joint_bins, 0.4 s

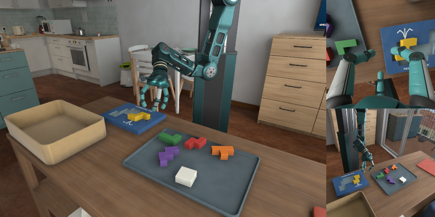R joints 61 8 114 43 -95 108, 344 -309 113, 19 -23 -96, -93 -34 -11, 66, tips 0 -23 152, 32 18 153, -54 31 153. Torso joints 695. Base. Camera 1151 -173 475, -90 -10 -42, -10 99 -2

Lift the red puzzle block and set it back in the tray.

79 112 145 108 163 176 113 128 128 128 128 128 128 128 128 128 128 128 128 128
